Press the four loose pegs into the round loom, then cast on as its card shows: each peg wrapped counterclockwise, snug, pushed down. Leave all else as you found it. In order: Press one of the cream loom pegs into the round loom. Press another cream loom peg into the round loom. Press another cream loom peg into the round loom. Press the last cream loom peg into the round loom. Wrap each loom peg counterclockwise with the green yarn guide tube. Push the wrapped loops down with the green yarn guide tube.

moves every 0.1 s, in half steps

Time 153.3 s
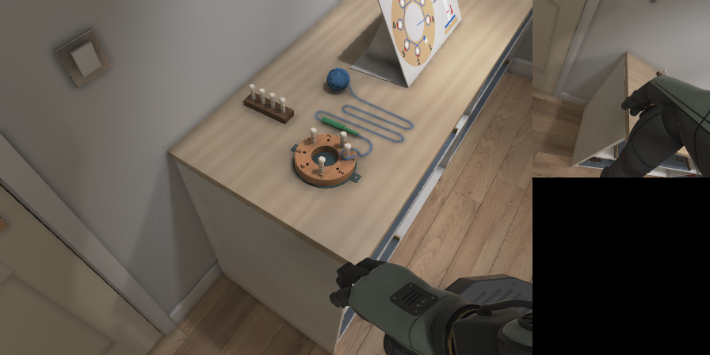C552 R520634286500600500446500584115t519487648i527625649m505626650r484626645e606615302

hold
hold
Ri501500500m501500500r500488501
Ri502500500m502500500r500451492
Ri503500500m502500500r502431465
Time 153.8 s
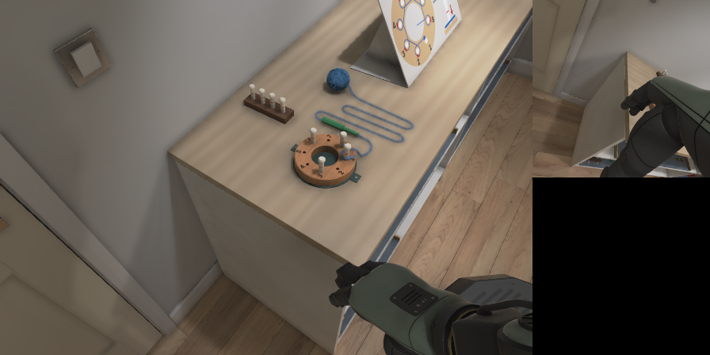C552 R520634286500600500446500584115t519487648i529625649m507626650r483589642e606615302

Rm502500500r503443438
Rr504475446
Rr501495472
Rr500500492
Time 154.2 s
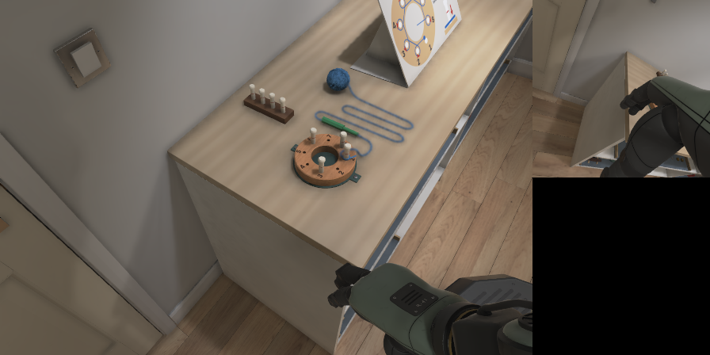C552 R520634286500600500446500584115t519487647i530625649m508626650r487548581e606615302

hold
B504500501
B515500502
B528500505
